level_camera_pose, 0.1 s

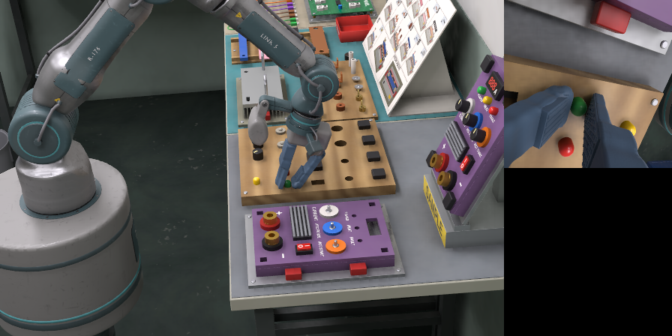R -2 991 1478, -32 95 -2, -94 -33 -3, 16. Base. Camera 1827, -4 54 84, 100 7 0
R499748620468595498406467497016 B500500500

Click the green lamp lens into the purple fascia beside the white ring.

R500748620468595498405468497027
